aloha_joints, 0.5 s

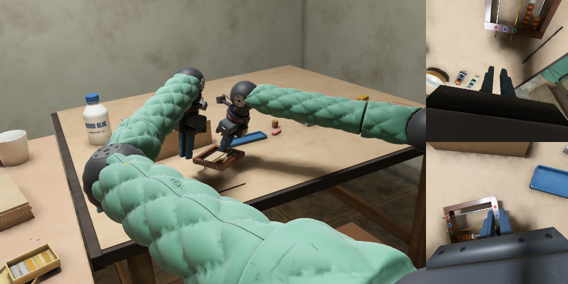R joints 72 18 -66 61 61 -71 11, 1083 -63 55, 39 20 -90, 45 -89 0, 12. L joints 82 15 -78 56 72 -103 -28, 1005 99 106, -7 18 -98, -92 -39 -1, 15. Torso joints 590. Camera 18 431 597, 84 -36 -41, -42 -90 -8
[1.439, 0.268, -1.368, 0.980, 1.264, -1.795, -0.495, 0.13, 1.255, 0.318, -1.148, 1.059, 1.061, -1.237, 0.193, 0.11, 0.590]

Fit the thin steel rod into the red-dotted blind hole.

[1.439, 0.283, -1.368, 1.002, 1.276, -1.798, -0.487, 0.13, 1.226, 0.299, -1.144, 1.006, 1.072, -1.187, 0.107, 0.00, 0.590]
